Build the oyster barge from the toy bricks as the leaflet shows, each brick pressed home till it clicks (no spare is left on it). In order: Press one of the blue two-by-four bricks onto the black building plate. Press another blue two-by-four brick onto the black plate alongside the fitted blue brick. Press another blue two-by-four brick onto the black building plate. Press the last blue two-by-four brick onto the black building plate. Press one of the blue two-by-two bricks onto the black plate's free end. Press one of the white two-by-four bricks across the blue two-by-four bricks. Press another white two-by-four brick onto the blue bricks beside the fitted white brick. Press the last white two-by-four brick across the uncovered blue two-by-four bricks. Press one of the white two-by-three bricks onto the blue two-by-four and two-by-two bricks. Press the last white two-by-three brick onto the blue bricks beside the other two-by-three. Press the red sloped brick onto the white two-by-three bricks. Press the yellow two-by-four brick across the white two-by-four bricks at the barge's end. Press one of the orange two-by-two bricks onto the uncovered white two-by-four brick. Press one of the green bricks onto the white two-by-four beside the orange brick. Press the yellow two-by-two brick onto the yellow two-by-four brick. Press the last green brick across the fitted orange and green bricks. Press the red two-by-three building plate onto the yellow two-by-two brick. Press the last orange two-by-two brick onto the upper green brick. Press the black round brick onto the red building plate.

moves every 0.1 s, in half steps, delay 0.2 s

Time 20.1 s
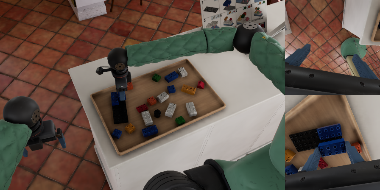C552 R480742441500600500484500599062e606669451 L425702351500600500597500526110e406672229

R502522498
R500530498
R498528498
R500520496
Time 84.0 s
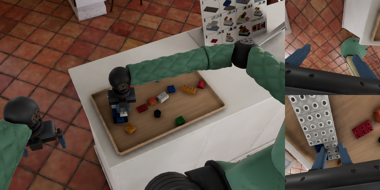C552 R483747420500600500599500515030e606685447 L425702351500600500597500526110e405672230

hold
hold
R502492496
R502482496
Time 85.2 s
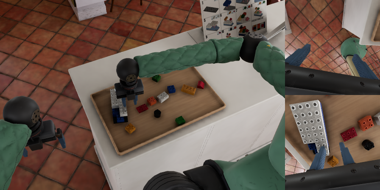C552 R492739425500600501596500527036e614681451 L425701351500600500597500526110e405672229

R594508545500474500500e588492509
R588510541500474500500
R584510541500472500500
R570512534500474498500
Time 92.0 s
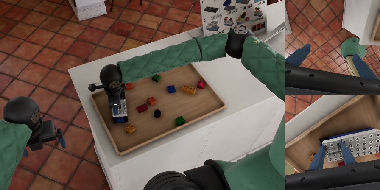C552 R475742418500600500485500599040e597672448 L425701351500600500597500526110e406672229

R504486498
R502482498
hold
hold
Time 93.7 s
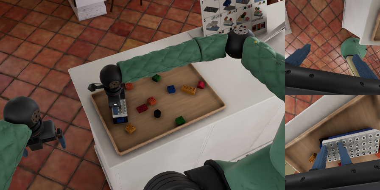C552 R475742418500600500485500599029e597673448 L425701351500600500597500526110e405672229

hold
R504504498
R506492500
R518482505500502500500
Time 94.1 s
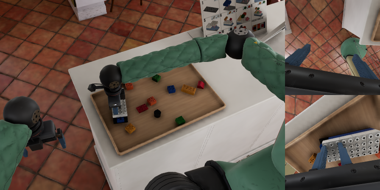C552 R475742418500600500485500599029e597673448 L425701351500600500597500526110e405672230

R534474510500504502500e520488509
R561482521500508502500e549490517
R586492533500510500513e573496520
R600500542500512500500e585502519
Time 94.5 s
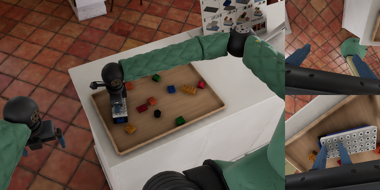C552 R478740420500600500486500599029e601671450 L425702351500600500597500526110e405672229

R600502544500512500500e587504515
R602504544500512500500e593502513
R602504542500510500500
R604504544500510498500
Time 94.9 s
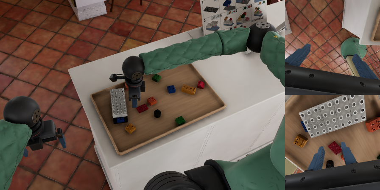C552 R495739427499600500494500600042e621670454 L425701351500600500597500526110e406672229

R604502544500512498500
R604502544500512500500e594496497
R604502542500512500500e595494493
R602502542500512500500e591496489
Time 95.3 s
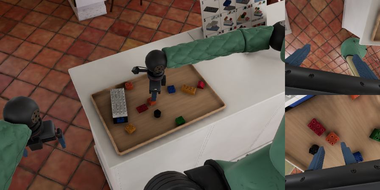C552 R519741438500600501503499600042e644670456 L425701351500600500596500526110e406673229

R604504544500512500500e591498485
R602504544500510500500e587494483
R604504546500510498500
R598502541500510500500
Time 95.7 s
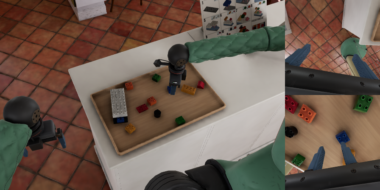C552 R538742447499600501511499599042e667668454 L425701351500600500597500526110e406673229

R596502539500512500500
R582502533500512500500
R567504528500512500500e545492482
R545502518500508498500e529494490
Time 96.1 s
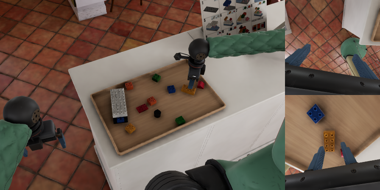C552 R560743457499600501519500598042e687667448 L425701351500600500597500526110e406673229

R527500512500506498500e512500495
R514500503
R506498500
hold
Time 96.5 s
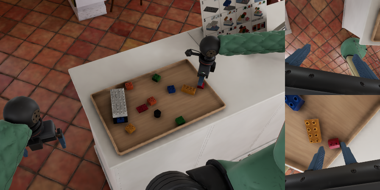C552 R573744462500600500527500596042e696666444 L425701351500600500597500526110e406673229

hold
R502512498
R502526498
R502532498
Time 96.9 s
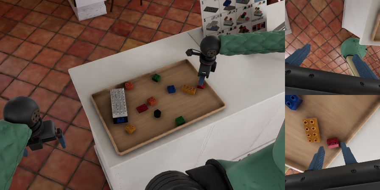C552 R573744463500600501527499596042e697666444 L425701351500600500597500526110e406673229

R502526500
R502518498
R502510498
R502504498
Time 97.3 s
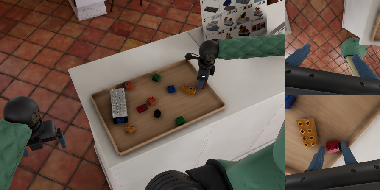C552 R573751463500600500527500596042e696669444 L425701351500600500597500526110e406673229

hold
R502498498500502500478
hold
hold
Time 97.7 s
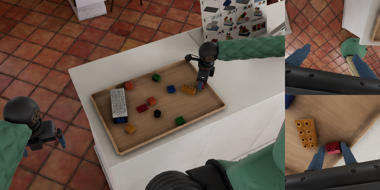C552 R573752463500600500527500596042e696670444 L425701351500600500597500526110e406673229

hold
hold
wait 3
R502484498
R502466498
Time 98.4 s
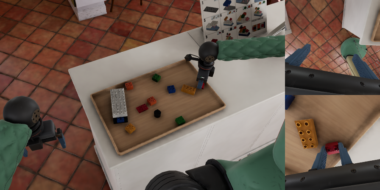C552 R573752463500600500528500596030e695670444 L425701351500600500597500526110e406673229

R496442496500502502500e494474508
R485430489500506502500e483466513
R461438480500516500500e463480520
R438456469500524500500e436498527
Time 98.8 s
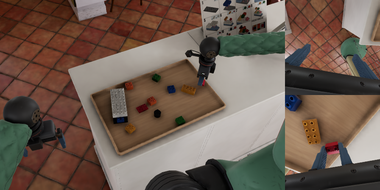C552 R572744462500600501529500596030e696667444 L425701351500600500597500526110e406673229

R420478462500526500500e418510530
R408492457500526500500e406514531
R406498453500528500500
R408498453500528500500
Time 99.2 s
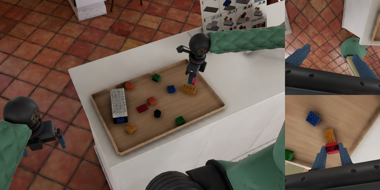C552 R557736455500600501545499589030e685664449 L425701351500600500597500526110e406673229

R406496453500528502500
R406498453500528502500e395516516
R406498453500528500500
R406496455500528500500
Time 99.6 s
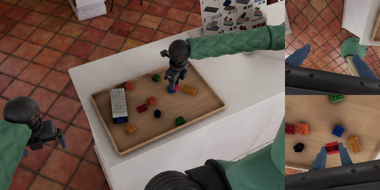C552 R537736445500600500563500578030e665668454 L425702351500600500597500526110e406673229

R406498453500528502500
R406498453500528502500
R406496453500528500500e388514494
R410496455500528500500e392510490
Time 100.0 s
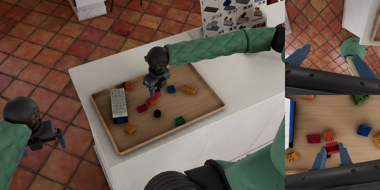C552 R515736435500600500578500562030e643672456 L425702351500600500597500526110e406673229

R410496455500528502500e393516484
R416498457502528502500e399518480
R428498464502528502500e413512481
R440498469500526502500
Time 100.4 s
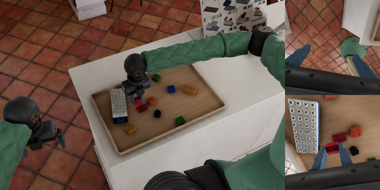C552 R495736426501600500590499544030e621675453 L425702351500600500597500526110e406673229

R451496475500528500500
R463496480500528500500
R477496487500522502500
R486496491500514502500
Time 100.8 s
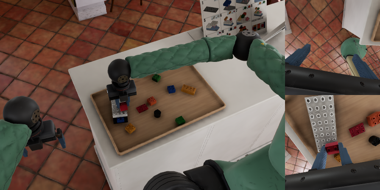C552 R483736420501600500596499527030e606677450 L425702351500600500597500526110e406672229

R496500496
R500504498500502500500
hold
hold
